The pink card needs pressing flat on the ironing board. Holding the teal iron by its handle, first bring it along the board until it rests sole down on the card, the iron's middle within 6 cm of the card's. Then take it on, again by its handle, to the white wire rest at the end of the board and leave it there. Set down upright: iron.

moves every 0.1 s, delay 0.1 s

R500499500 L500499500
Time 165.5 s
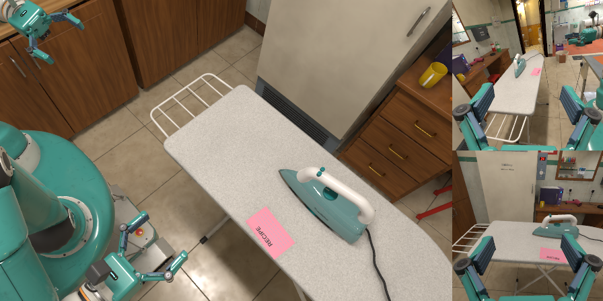C562 R480645284568507573574492433096e426588288 L414634390585507447447522418096e320592378

R502499501499500500500
R504500503497500501500
R510501507492499502500
R518502511487498504500
R529503516486499505500
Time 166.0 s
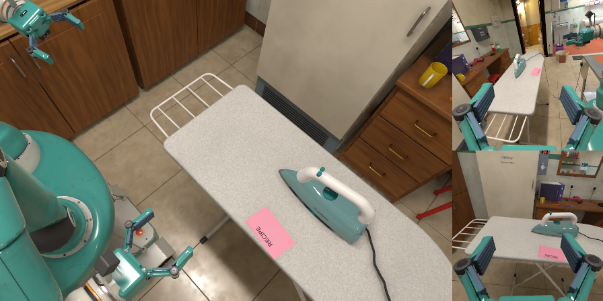C562 R483646287567514573575488434096e423588290 L414634390585507447447522418096e320592379

R539505521487501506500
R546505525489504508500
R548504526493508509500
R548504526496511509500
R548505526498514510500
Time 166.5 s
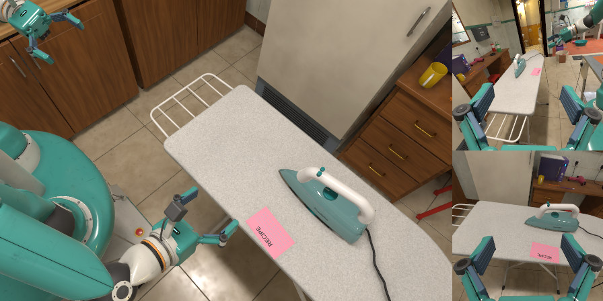C562 R505649300567536565573485433096e410588284 L414634390585507447447522418096e320592379

R547505525499516510500
R545505524499517509500
R541505522499518508500
R538505520499518508500
R535505518499519508500
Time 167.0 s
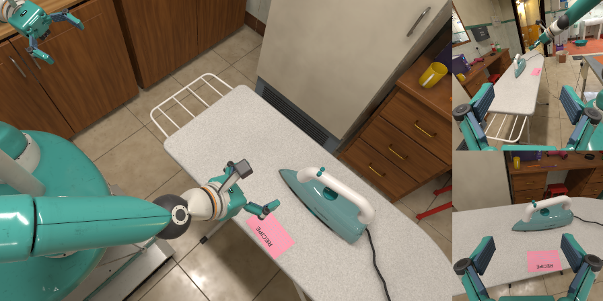C562 R528653314575550543552494415096e421591270 L414634390585507447447522418096e320592378

R534503516498519506500
R532502515498519505500
R530502514498519504500
R528503513498519503500
R527504512498519502500
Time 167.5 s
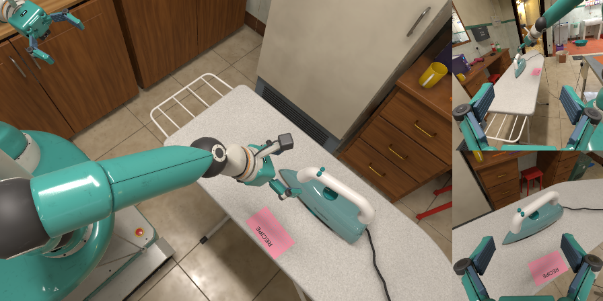C562 R545655323579559514521495402096e441594276 L414634390585507448447522418096e320592378

R525504512499519501500
R523504511499519501474
R522504510499520500500
R521504509499520499500
R520505509499519499500
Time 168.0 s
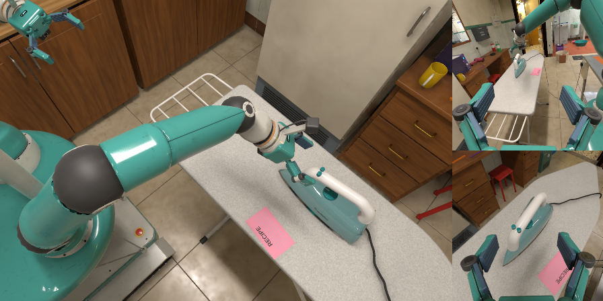C562 R558658329578561484486493401082e458601292 L414634390585507448447522418096e320592378

R519505508500519498500
R517505507501519497500
R516505505501519496500
R514506504501518496500
R512507503502516496500
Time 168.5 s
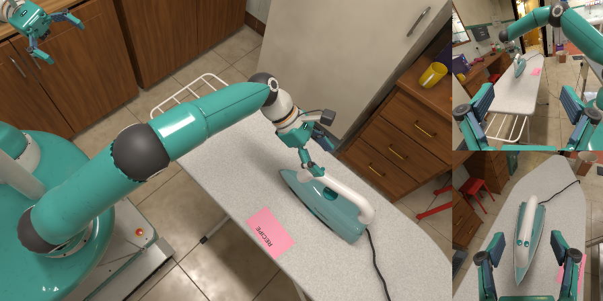C562 R567661333570559459452496412070e471614310 L415634390585507448447522418096e320592378

R508506501502512497500
R505504499501508498500
R502501499500505498500
R500499499500502499500
hold
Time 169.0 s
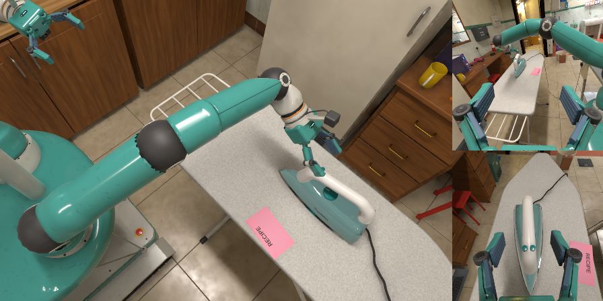C562 R571664334564557449437500422070e477624319 L415634390585507447447522418096e320592378

hold
R500499500
hold
R500500500500500500479
R502504497
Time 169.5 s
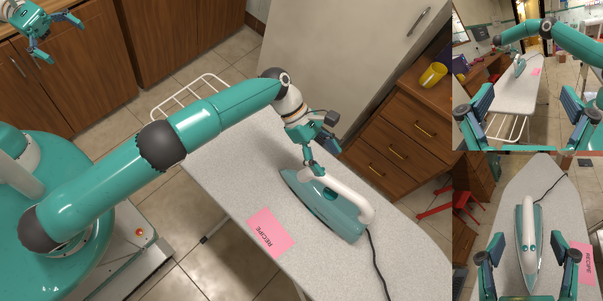C562 R571664334564557449437500422070e477624319 L415634390585507447447522418096e320592379

R504511495
R509521491
R512529488
R512530488
R510525490
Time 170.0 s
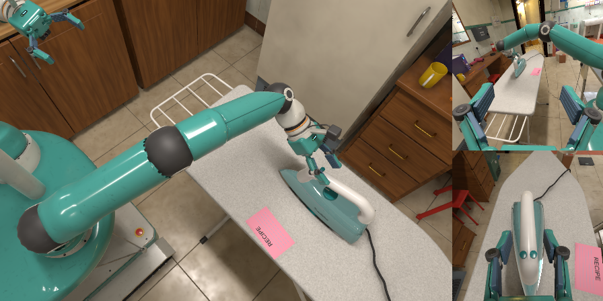C562 R575675330564558449437499422049e480628318 L415634390585507447447522418096e320592379

R507517493
R505510495
R502504498
hold
hold
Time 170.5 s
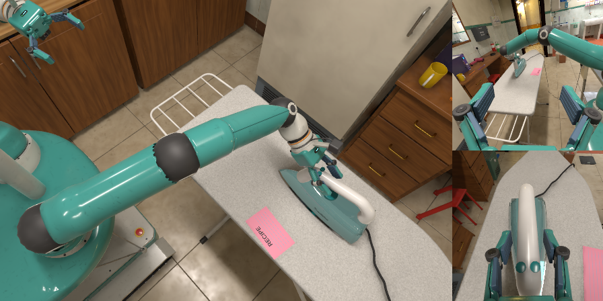C562 R578682327564557449437500422049e483633317 L415634390585507447447522418096e320592379

R500498499500500499460
R500499499500500499460
R500499500500500500460
R499499500500500500460
R499499500500500500468
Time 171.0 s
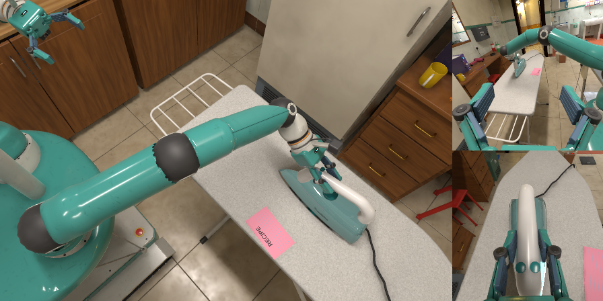C562 R578682327564557449437500422029e483633317 L415634390585507447447522418096e320592379

hold
R499498500
R499494500
R499487500
R498474499
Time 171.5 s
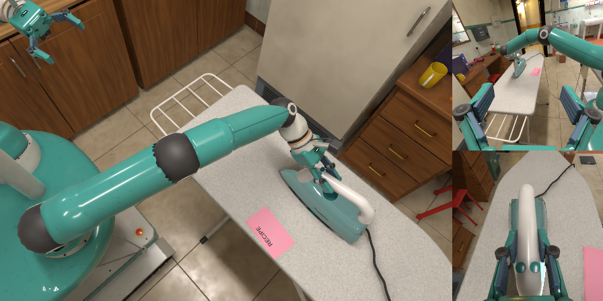C562 R578682327564558449437500422029e483632317 L415634390585507447447522418096e320592379

R497460498
R493450496
R487447495
R482454491500499498500
R479467489
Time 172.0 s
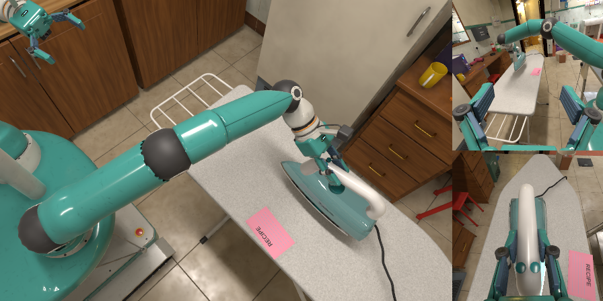C562 R575663325563558449437500422029e479625315 L415634390585507447447522418096e320592379

R482481490
R487490493
R493495497
R497495499499500499500
hold
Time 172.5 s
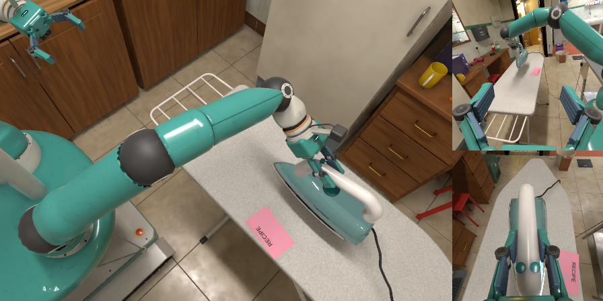C562 R569658321564558450438500421029e473615308 L415634390585507447447522418096e320592379

hold
hold
R498495501499500498500
R497494501
R497492501
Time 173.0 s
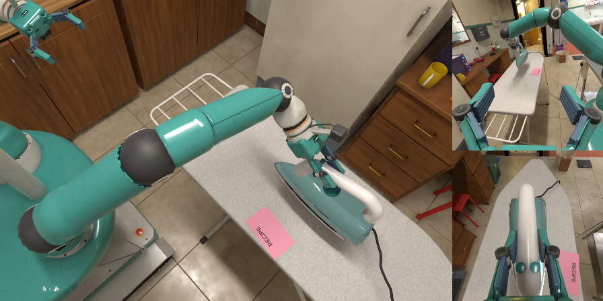C562 R569658321564558449438501422029e473615309 L415634390585507447447522418096e320592379

R497492500
hold
hold
hold
R493495497
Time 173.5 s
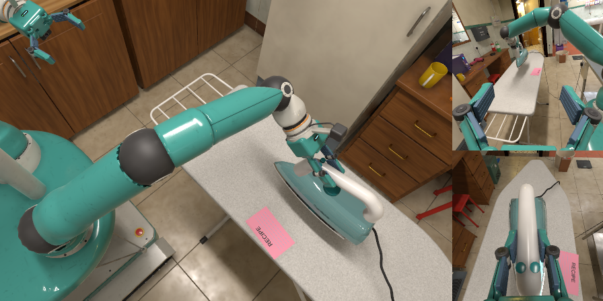C562 R569657321564558449438500422029e473615309 L415634390585507447447522418096e320592379

R486495493499499499500
R474494485
R465495479499499499500
R458498475499498499500
R456504473499498500500
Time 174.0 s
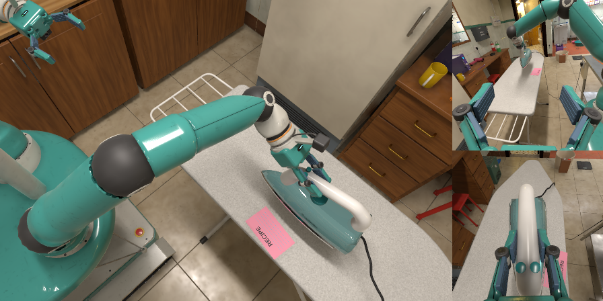C562 R558657314566557451440501420029e467607301 L415634390585507447447522418096e320592379

R460516476499498500500
R468528480499499500500
R479536487499499500500
R488537493
R494529498
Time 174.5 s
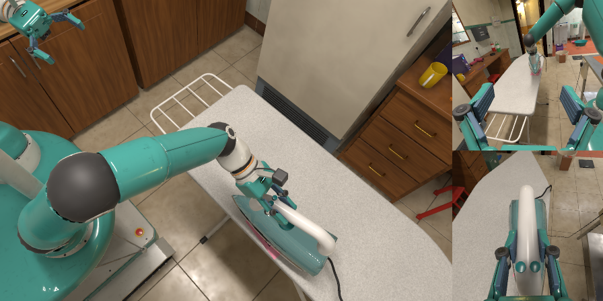C562 R543672303568557454443500418029e457600289 L415634390585507447447522418096e320592379

R496519499
R498510500499500499500
R498506500
R498501500
hold
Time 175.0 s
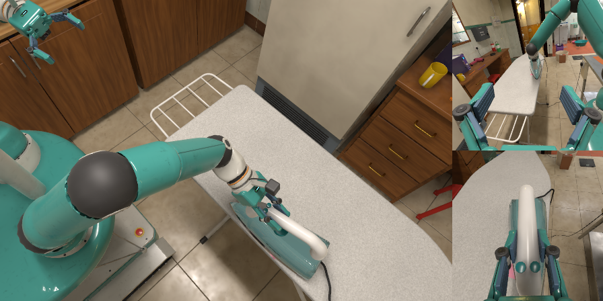C562 R542682302568556453443500418029e462603291 L415634390585507447447522418096e320592379

hold
R499502500500500501520
hold
hold
hold
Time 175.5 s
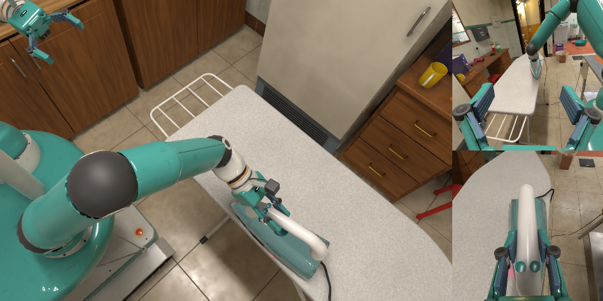C562 R542682302568556453443500418035e462603291 L414634390585507447447522418096e320592379

R499499500
hold
hold
R500498500
R500497500
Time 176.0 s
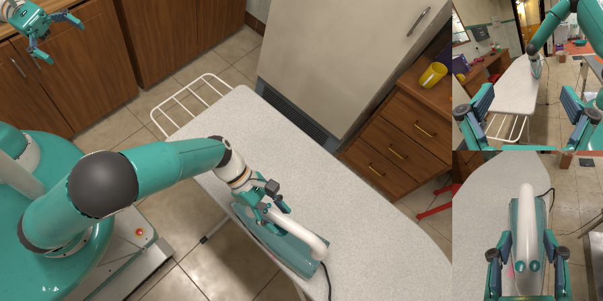C562 R542682302568557453443500418049e462603291 L415634390585507447447522418096e320592379

hold
R499497499
hold
R500498500
hold
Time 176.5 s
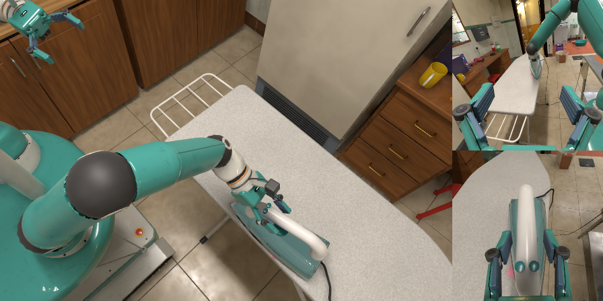C562 R541682302568557453443500418049e462603291 L415634390585507447447522418096e320592379

hold
hold
hold
R500500499
hold
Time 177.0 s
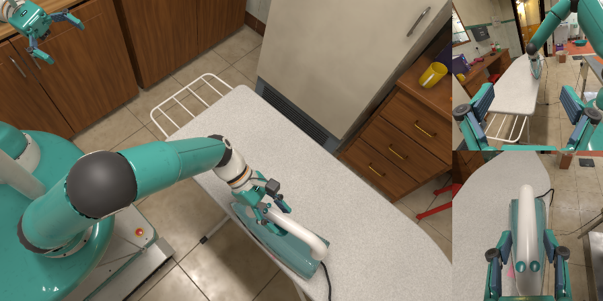C562 R542682302568557453443500418049e462603291 L415634390585507447447522418096e320592379

hold
R500499500
hold
hold
hold
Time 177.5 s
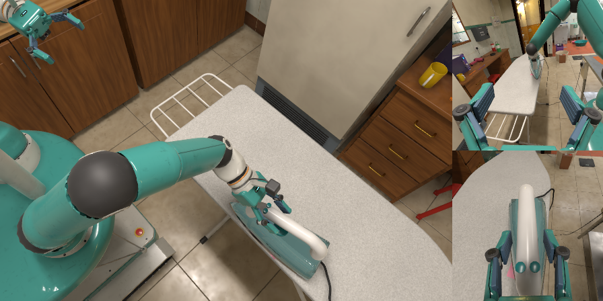C562 R542682302568557453443500418049e462603291 L415634390585507447447522418096e320592379

hold
hold
hold
hold
R500499500500500500460
